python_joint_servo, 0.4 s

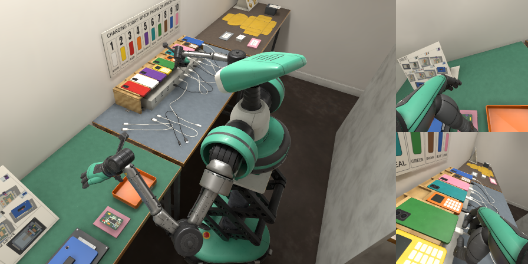R joints 94 51 -90 67 47 -85 119, 650 -483 131, 32 -5 -95, -6 -100 3, 11, tips 17 28 107, 17 66 108, 6 43 71, -10 41 62, -22 40 56. L joints 5 54 33 124 53 -96 36, 436 428 203, 7 -16 -98, -91 -42 0, 96, tips 15 12 123, 21 -106 124, 4 -106 125, -13 -107 122, -28 -104 102. Torso joints 229. Base. Camera -66 763 1014, 27 -64 -72, -89 -45 6
right.servo_j([1.646, 0.891, -1.579, 1.164, 0.814, -1.479, 2.070])
right.gripper.move(0.011)
right.move_thumb(0.017, 0.028, 0.107)
right.move_index(0.017, 0.066, 0.108)
right.move_middle(0.006, 0.043, 0.071)
right.move_ring(-0.010, 0.041, 0.062)
right.move_little(-0.022, 0.040, 0.056)
left.servo_j([0.094, 0.936, 0.569, 2.169, 0.927, -1.673, 0.633])
left.gripper.move(0.096)
left.move_thumb(0.015, 0.012, 0.123)
left.move_index(0.021, -0.106, 0.124)
left.move_middle(0.004, -0.106, 0.125)
left.move_ring(-0.013, -0.107, 0.122)
left.move_little(-0.028, -0.104, 0.102)
torso.move(0.229)
base.move(0.000, 0.000, 0.000)

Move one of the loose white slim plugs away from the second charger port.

right.servo_j([1.661, 0.890, -1.597, 1.453, 0.812, -1.630, 2.270])
right.move_index(0.018, 0.066, 0.108)
right.move_middle(0.006, 0.043, 0.074)
right.move_ring(-0.010, 0.040, 0.065)
right.move_little(-0.022, 0.040, 0.058)
left.servo_j([0.097, 0.939, 0.570, 2.169, 0.930, -1.676, 0.635])
torso.move(0.228)
